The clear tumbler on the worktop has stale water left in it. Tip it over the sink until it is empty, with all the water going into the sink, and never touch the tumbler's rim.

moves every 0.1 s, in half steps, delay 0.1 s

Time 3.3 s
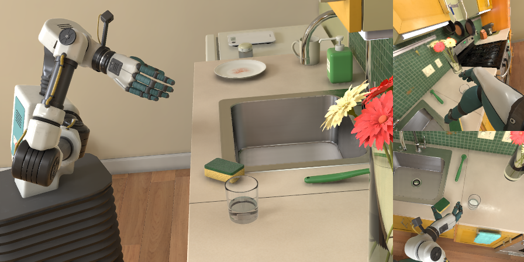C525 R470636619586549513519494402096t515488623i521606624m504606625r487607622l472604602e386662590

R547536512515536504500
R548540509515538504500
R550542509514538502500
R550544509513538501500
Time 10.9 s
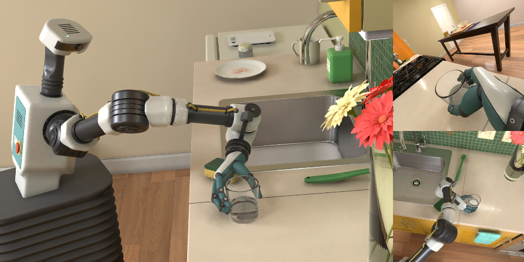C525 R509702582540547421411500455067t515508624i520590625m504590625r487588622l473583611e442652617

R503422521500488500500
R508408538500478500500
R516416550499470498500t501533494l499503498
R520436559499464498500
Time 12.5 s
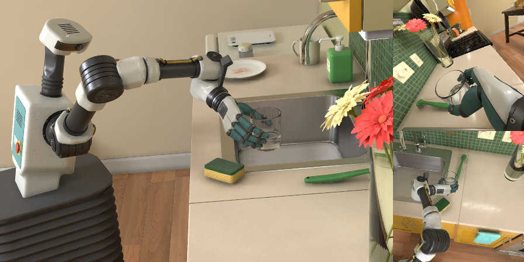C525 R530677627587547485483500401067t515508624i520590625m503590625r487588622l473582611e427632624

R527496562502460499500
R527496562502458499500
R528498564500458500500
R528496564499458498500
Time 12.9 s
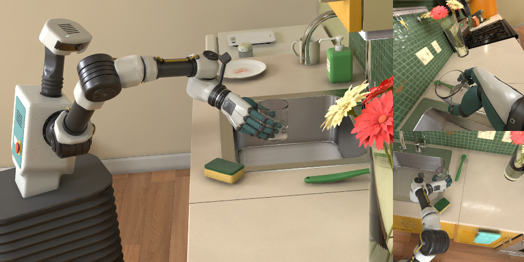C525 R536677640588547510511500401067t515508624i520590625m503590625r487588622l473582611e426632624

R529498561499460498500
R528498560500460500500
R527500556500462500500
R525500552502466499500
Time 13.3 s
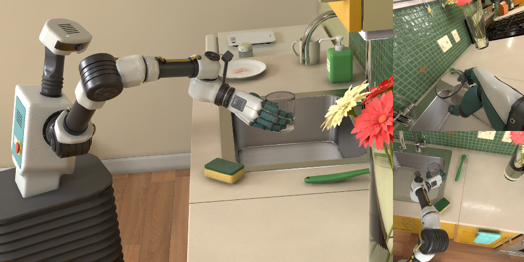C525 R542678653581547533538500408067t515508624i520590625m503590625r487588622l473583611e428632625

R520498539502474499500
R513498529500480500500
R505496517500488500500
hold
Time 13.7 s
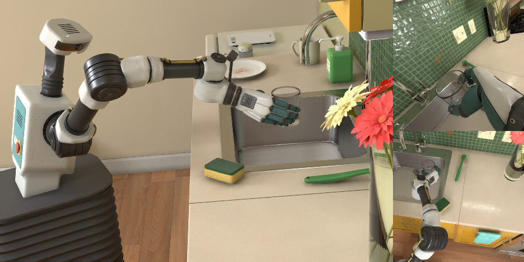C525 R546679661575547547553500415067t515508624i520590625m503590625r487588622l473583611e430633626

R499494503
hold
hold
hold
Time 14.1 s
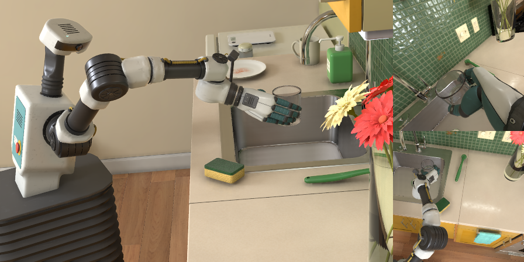C525 R546679662574547548554500416067t515508624i520590625m503590625r487588622l473583611e430632626

R496494500497498499500
R496494500493496499500
R496494502484494498500
R497492503474492496500
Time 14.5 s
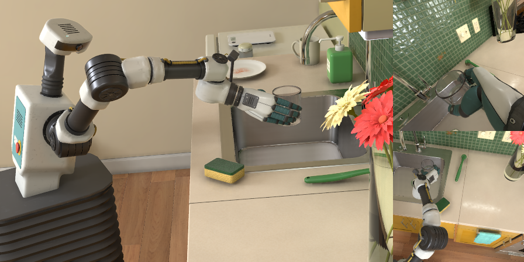C525 R546679662573548548556497417067t515508624i520590625m503590625r487588622l473583611e430633626

R497492503465490496500
R497492503462488497500
R497492503460486498500
R497492503461486495500
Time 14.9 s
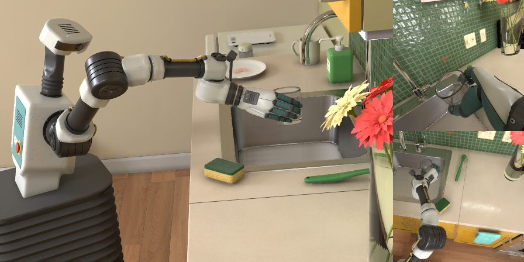C525 R547679662571557541561478424067t515508624i520590625m503590625r487588622l473583611e430631628

R497494503461486495500
R498494505461488495500
R498492505461488495500
R497492503461488495500
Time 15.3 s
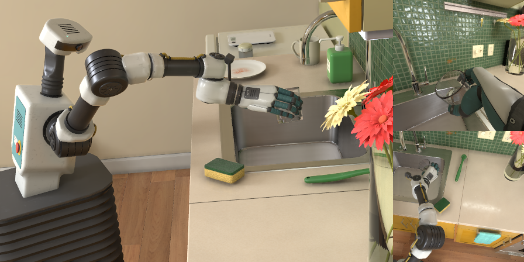C525 R547679662569565531567457439067t515508624i520590625m504590625r487588622l473584611e430630630

R497492503461486495500
R495494504462486497500
R495494504462486497500
R495492504461488495500
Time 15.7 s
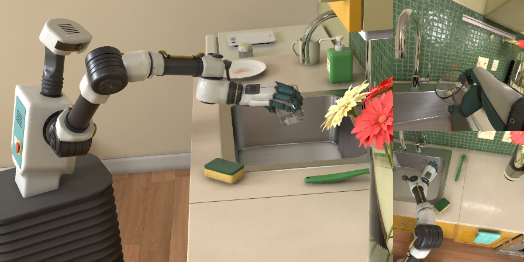C525 R547679662569570519571442459067t515508624i520590625m504590625r487588622l473584611e430629631

R497492503461488495500
R495494504461488495500
R495494504461486495500
R495494504461486495500
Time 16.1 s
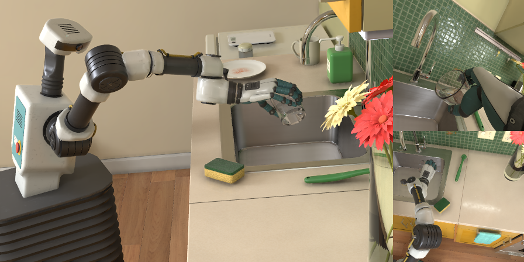C525 R547679662570572506571432482067t515508624i520590625m504590625r487588622l473584611e430629632

R497494503462486497500t500533494i501482500l500502499
R495496504462488497500
R495496504459488496500
R495494504461486495500
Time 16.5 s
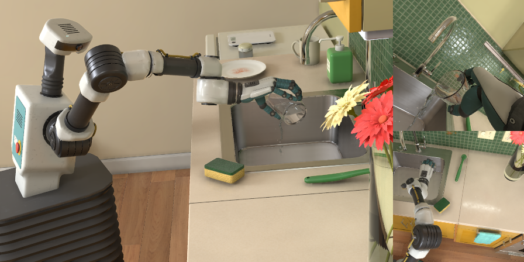C525 R547679662571570493570429508067t515508624i521590625m504590625r487587622l474583611e430628632

R495494504461486495500
R495496502462486497500
R495496504461488495500
R497496503461488495500
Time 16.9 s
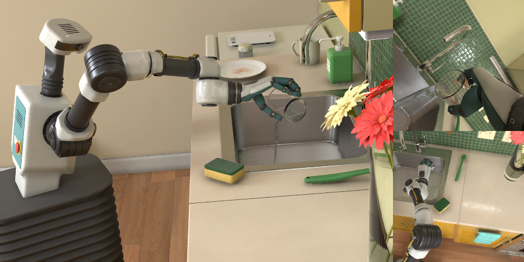C525 R547679662574565482567433533067t515508624i521590625m504590625r487587622l474582611e429629632

R495496504461486495500
R495498502462486497500
R495498502462486497500
R496496502462488497500
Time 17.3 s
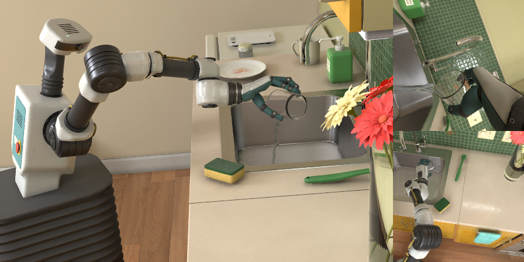C525 R547679663578557472561444555067t515508624i521590625m504590625r487587622l474583611e429629631

R497496503465488496500
R496496502472492497500
R495496502482494499500
R496494502491496500500
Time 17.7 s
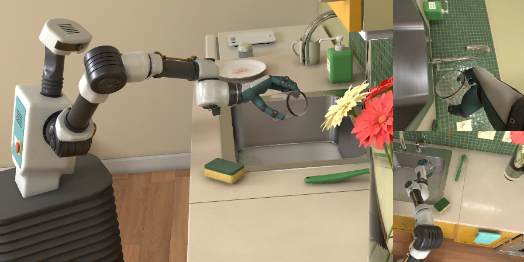C525 R547679663581548466556456571067t515508624i521590625m504590625r487587622l474583611e429629631

R496494502
R496496500499500498500
hold
hold
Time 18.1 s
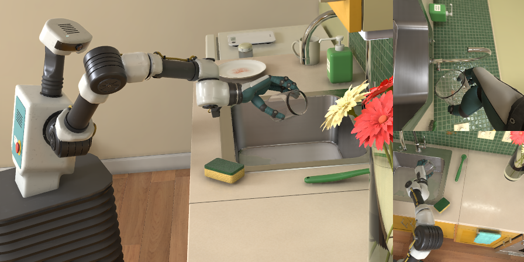C525 R547679663581547466555458573067t515508624i521590625m504590625r487587622l474583611e429629630

hold
hold
hold
hold
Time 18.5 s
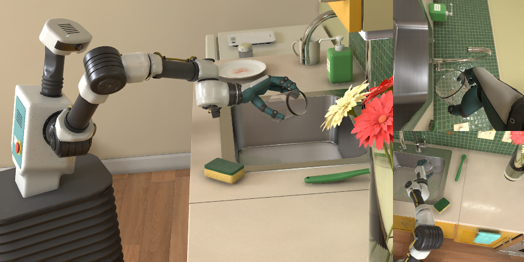C525 R547679663581547466555458572067t515508624i521590625m504590625r487587622l474583611e429629630

hold
hold
hold
hold
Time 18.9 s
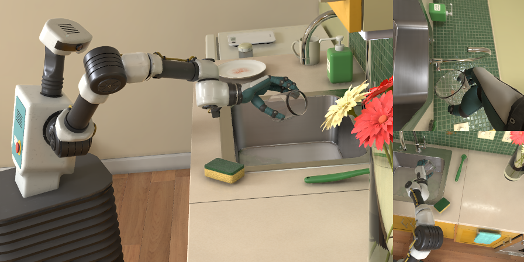C525 R547679663581547466555458572067t515508624i521590625m504590625r487587622l474583611e429629630

hold
hold
hold
R496494502503502501500
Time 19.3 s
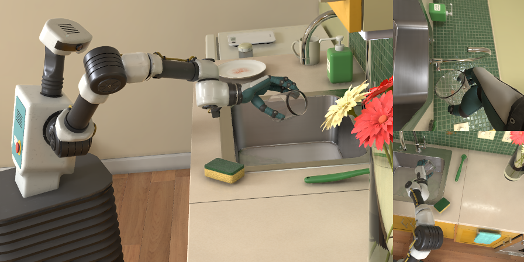C525 R547679663581547466555458572067t515508624i521590625m504590625r487587622l474583611e429629630

R498494501507502501500i499481499r502495500l499503498
R498492501518506501500
R497492499531510501500
R497492499543514503500
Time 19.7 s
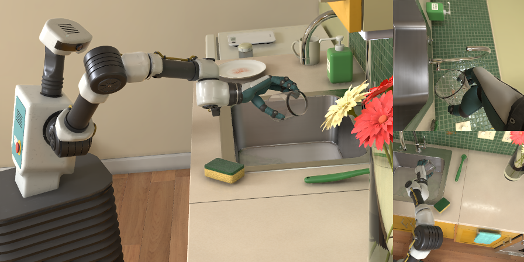C525 R547679663580551468557453567067t515508624i521590625m504590625r488587622l474583611e429629631

R497492499552518503500
R497490499556520504500
R497490499557520505500
R496490495557520505500
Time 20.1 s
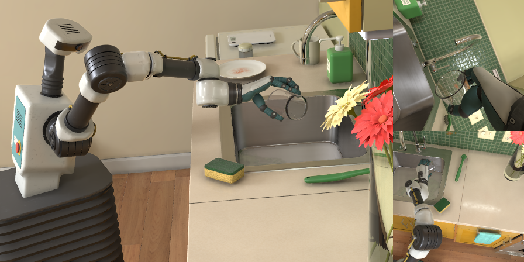C525 R547679663575563479565435539067t515507624i521590625m504590625r488587622l474583611e429629632

R495492493556522504500
R493492488555526502500
R490492483554528503500
R486490473551532502500
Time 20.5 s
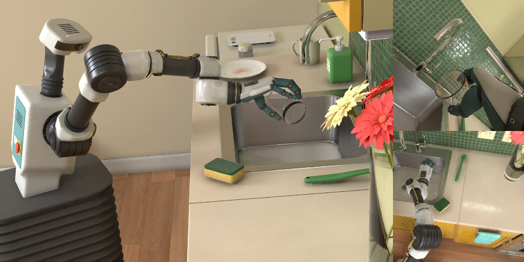C525 R546679661571570493571429501067t515507624i521589625m504590625r488587622l474583611e429629631

R481490467548536501500
R476492460546540500500
R474492457543542498500
R475492452542544497500t501534494r500496500l499503498
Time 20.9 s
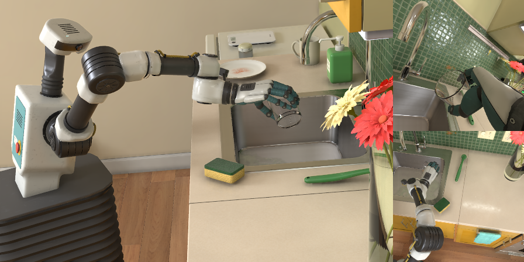C525 R543678654570572500566436461067t515507624i521589625m504590625r488587622l474583611e427629629

R474492450541544493500
R470492448538546492500
R468492448537546490500
R468492447536548488500
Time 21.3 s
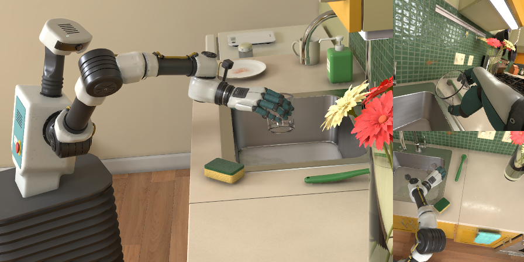C525 R538677644573569498546449427067t515507624i521589625m504590625r488587622l473583611e426630627

R469494446536548486500
R469494446535548485500
R469494446534548483500
R468496448532548479500
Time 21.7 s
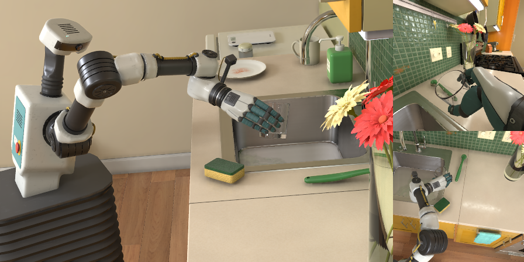C525 R533677633577563490514468406067t514507624i521589625m504590625r488587622l473583611e426631625

R468496448530548478500
R468498447527550477500
R467498440525552478500t503534494l499503498
R465502435520554480500
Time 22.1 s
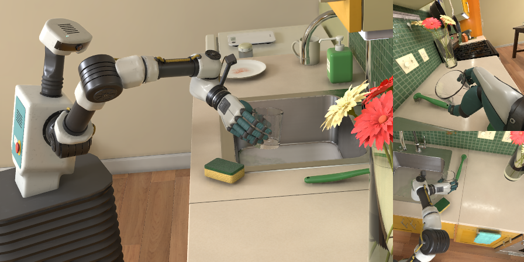C525 R527677621580554475478488403067t514507624i521590625m504590625r488587622l473583611e427633623

R461504427515556485500
R461508421509556490500
R458510416505558496500
R459520413500558500500
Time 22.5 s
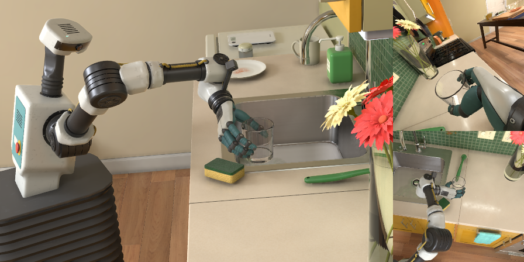C525 R520679605572550451443501418067t515508624i521590625m504590625r488587622l473582611e431638621

R460528415501556502500
R463544420499552503500
R467556431501544502500
R475564452498532501500
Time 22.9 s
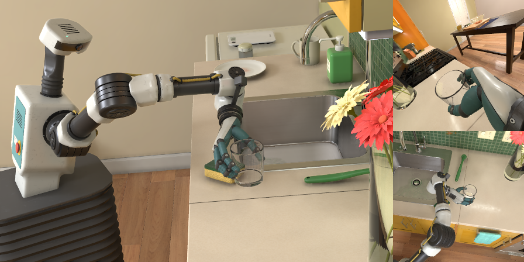C525 R512686588548551429417501444067t515508624i521590625m504590625r488587622l473582611e438646618

R483560472500518500500
R490548487500510500500
R494536496
R496524500
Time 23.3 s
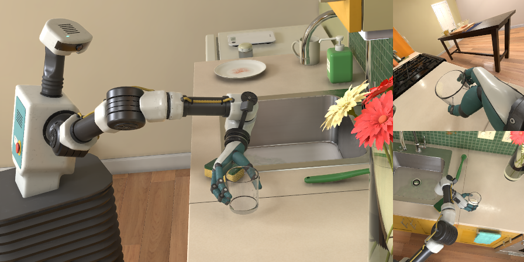C525 R509698582539551423411500455067t515507624i521590625m504590625r488587622l473582611e441652617

R496518502
R496510500
R496504502
R496498502
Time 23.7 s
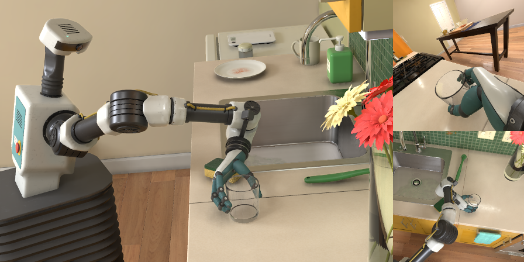C525 R509703582539551423411500455067t515507624i521590625m504590625r488587622l473583611e442653617

hold
hold
Rt502526497i499486500m501492500r500497500l500499500
R496496502t500509500i500495500m500497500r500499500l500501500
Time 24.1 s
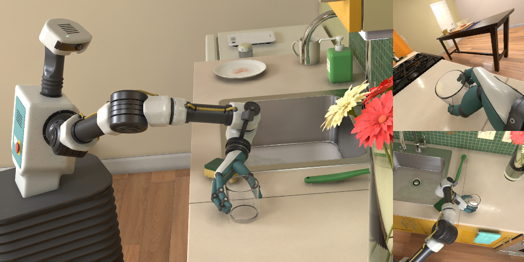C525 R509703582539551423411500455067t515507624i521590625m504590625r488587622l473583611e442653617

R495496502t500499500i500501500m500501500r500501500
Rt500497500i500503500m500503500r500504500l499506499
Rt500496500i500505500m500505500r500506500l500506498
Rt500482499i500513500m500516500r500516500l500512496
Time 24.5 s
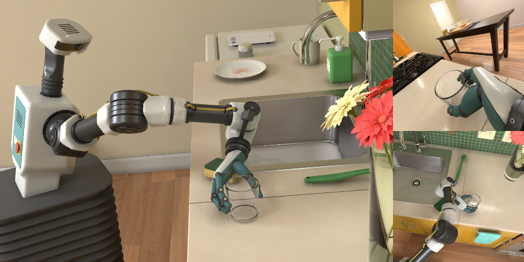C525 R509703582539551423411500455073t515504624i521592625m504592625r488590622l473584611e442653617

R495494504t500481498r500516500l499515494
R493492510t500486498i500507499l499513495
R487484521t500496499i500503499l499511495
R480476535l499508496
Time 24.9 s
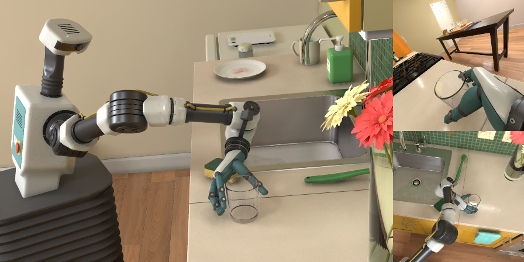C525 R509702583539551424411500455096t515486622i521602626m504606625r488606622l473597606e442652617

R473466549l499506497
R472460560t500501500
R473458567500502496500
R476460570500504491500
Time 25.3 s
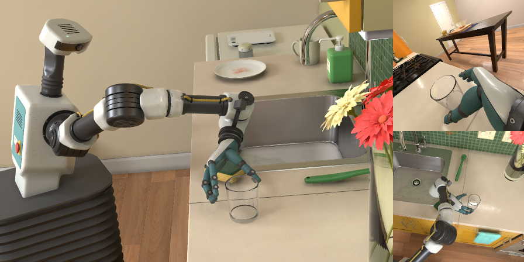C525 R504696593539551424411501455096t515488623i521606624m504607625r488607622l472604602e439646620

R482464569501504488500
R488466562501504488500
R494476542500504491500
R497484523
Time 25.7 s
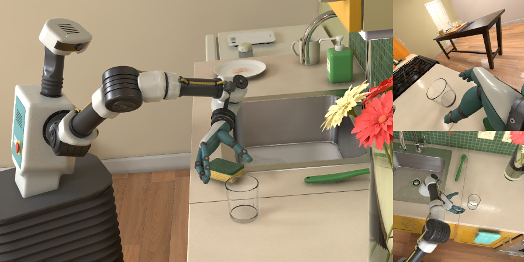C525 R501690606541549423410507457096t515488623i521606624m504607625r488607622l472604602e439639628

R498494510
R497496503502500499500
hold
hold
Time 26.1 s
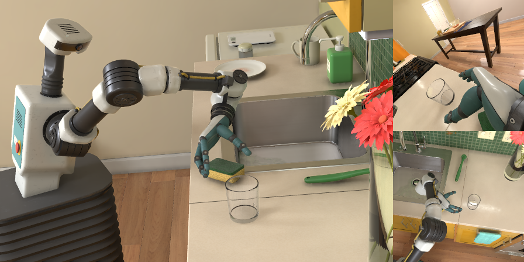C525 R501689608541549423410509458096t515488623i521606624m504607625r488607622l472604602e439638629

hold
hold
hold
hold
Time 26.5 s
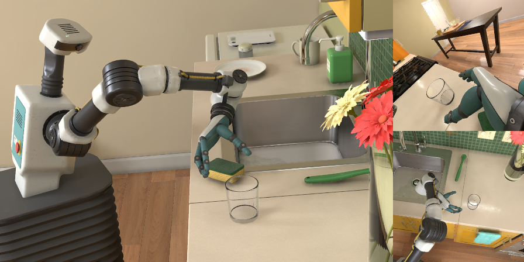C525 R501689608541549423410509458096t515488623i521606624m504607625r488607622l472604602e439638629

hold
hold
hold
hold
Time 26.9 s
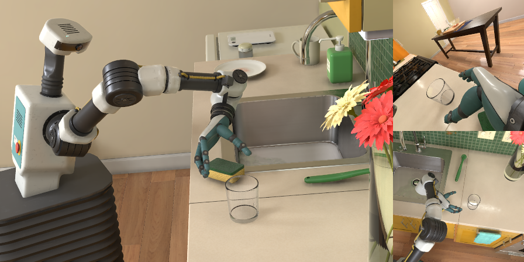C525 R501689608541549423410509458096t515488623i521606624m504607625r488607622l472604602e439638629

hold
hold
hold
hold
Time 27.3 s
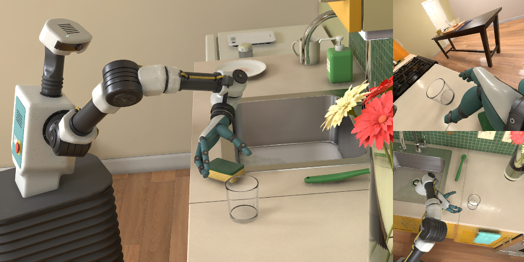C525 R501689608541549423410509458096t515488623i521606624m504607625r488607622l472604602e439638629

hold
hold
hold
hold
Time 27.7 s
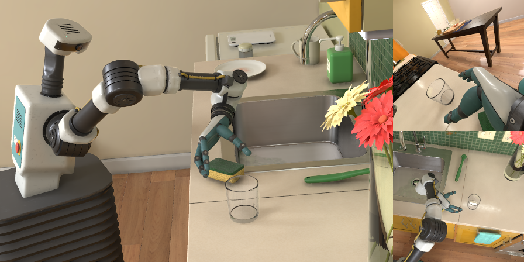C525 R501689608541549423410509458096t515488623i521606624m504607625r488607622l472604602e439638629

done
